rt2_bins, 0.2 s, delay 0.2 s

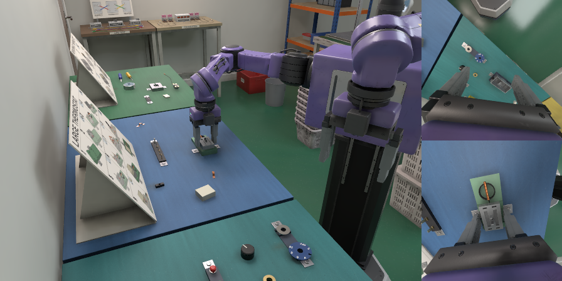R 352 -416 886, 1 0 -100, -87 50 -1, 50. L 540 101 1099, 0 0 -100, 0 100 0, 94. Camera 1083 216 1426, -67 -56 -49, -63 77 -2

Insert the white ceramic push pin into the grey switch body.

0 135 116 142 128 128 128 118 128 128 128 128 128 128 0
